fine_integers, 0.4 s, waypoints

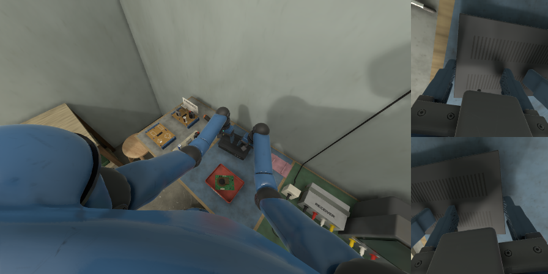R 592 -84 860, 9 14 -99, -27 -95 -16, 73. L 628 41 857, -1 -23 -97, -28 -93 22, 73. Base. Camera 99 22 1622, 54 17 -83, 30 -95 0
59190,-8405,85977,-29565,4194,-993,7319,62751,4068,85723,28828,-4146,266,7273,0,0,0

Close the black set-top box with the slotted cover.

59244,-8070,85636,-29070,4175,-614,7218,62536,3834,85553,28957,-4226,-142,7172,33,57,1
